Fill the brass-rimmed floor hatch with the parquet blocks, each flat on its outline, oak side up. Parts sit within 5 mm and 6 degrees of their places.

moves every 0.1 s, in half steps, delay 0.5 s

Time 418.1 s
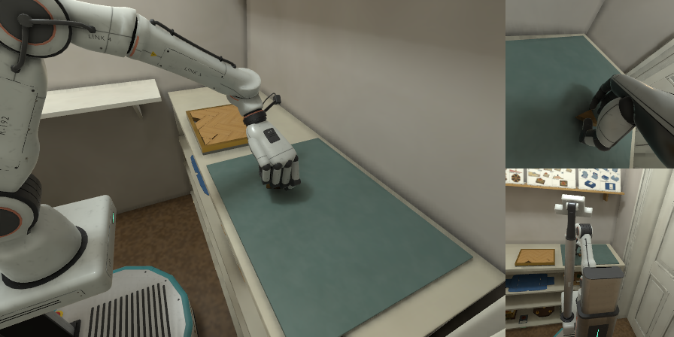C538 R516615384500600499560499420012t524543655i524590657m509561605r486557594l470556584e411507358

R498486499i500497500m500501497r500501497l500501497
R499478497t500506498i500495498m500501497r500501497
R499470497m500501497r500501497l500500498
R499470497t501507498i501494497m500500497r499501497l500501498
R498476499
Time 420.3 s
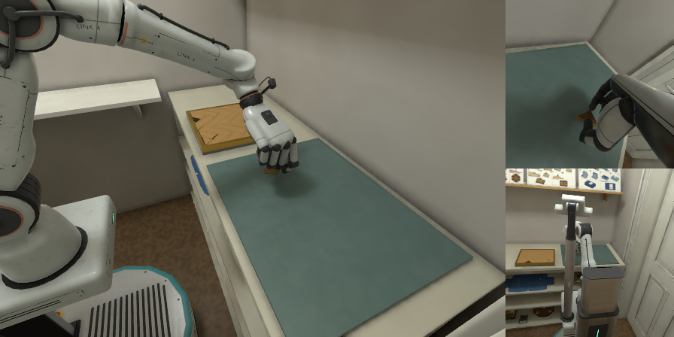C538 R513604394501600499568499426011t524543655i525588657m509564590r486560580l469559573e406505359

R432498612502466501500
R429500609504466502500
R425498605504466500500
R416496603504464500500
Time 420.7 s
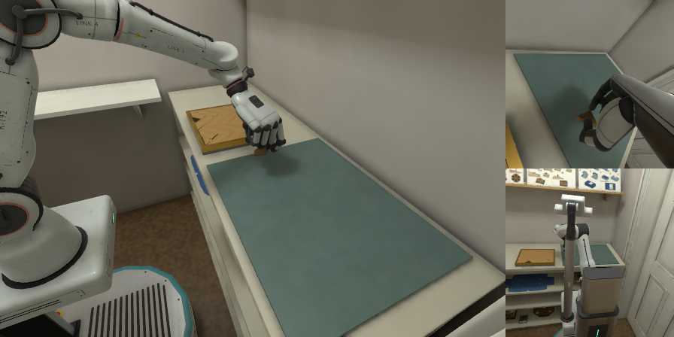C538 R503603419501600499584499445011t524543655i525588657m509564590r486560580l469559573e402505364

R412496599504466502500
R406498597504466502500
R405498590504466502500
R400498586504466502500
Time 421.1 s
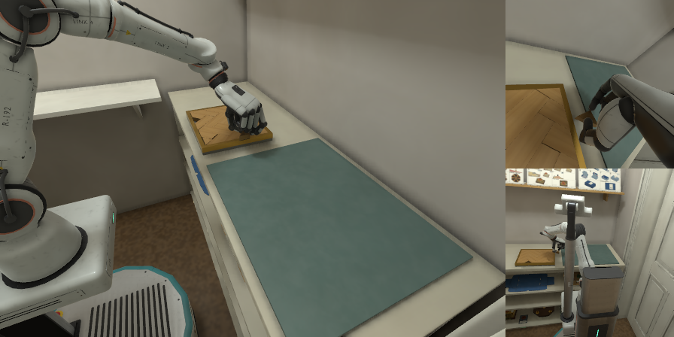C538 R488604444501600500595499468011t524543655i525588657m509564590r486560580l469559573e396505370

R395498583504466502500
R396498575504468502500
R403498563502470501500
R418502550502476501500
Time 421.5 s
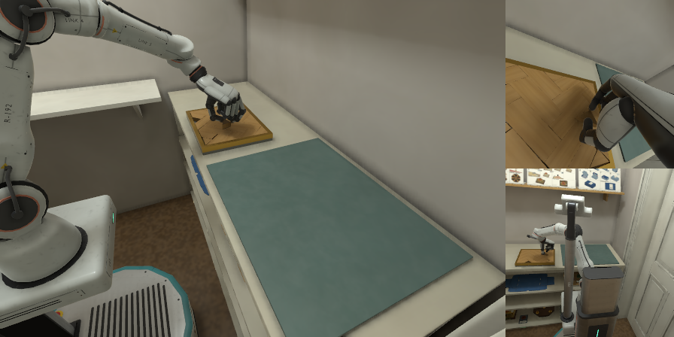C538 R467603466501600500600499494011t524543655i525588657m509564590r486560580l469559573e390506374

R440508533504482502500
R466512518504490502500
R487512505
R498512499
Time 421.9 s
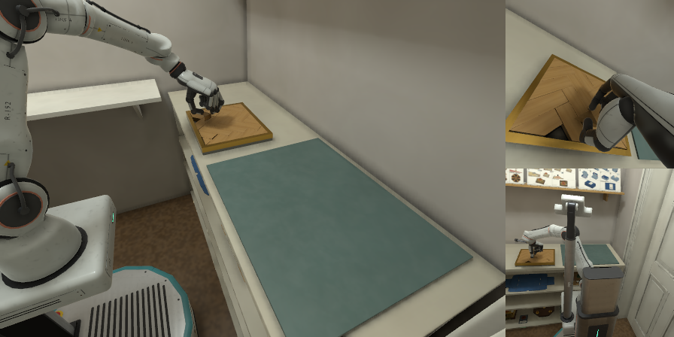C538 R443603484501600501598499520011t524543655i525588657m509564590r486560580l469559573e384506377

R502508496
R499502497
R499498497t502509497i502492496m500500499r499501498l500500499
Rt501506498i501495497
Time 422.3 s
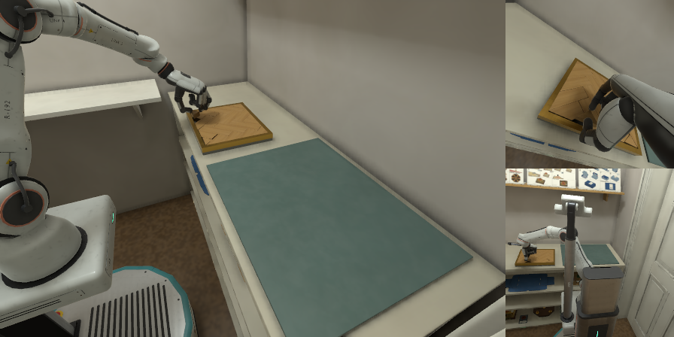C538 R437606488501600502597498526011t524543655i525588657m509564590r486560580l469559573e382506378

Rm500500499
hold
hold
hold
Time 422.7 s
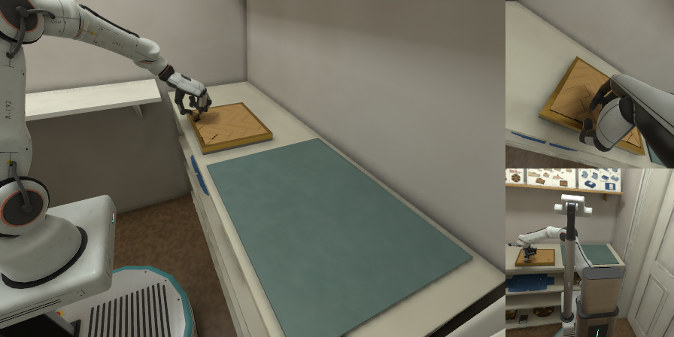C538 R437607488501600502597499526011t524543655i525588657m509564590r486561580l469559573e382506378

R502498496
hold
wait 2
R499500497500498500500
R500502496502498501500
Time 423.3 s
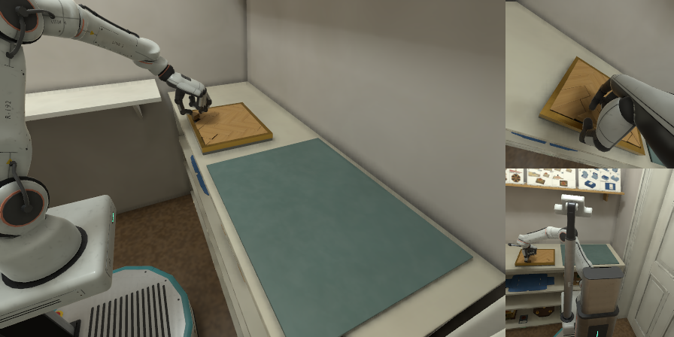C538 R437607488501600503597499526012t524543655i525588657m509564589r485561579l468559572e382506378

R500504496
R500506496
R501510498
R501514498
R499516497
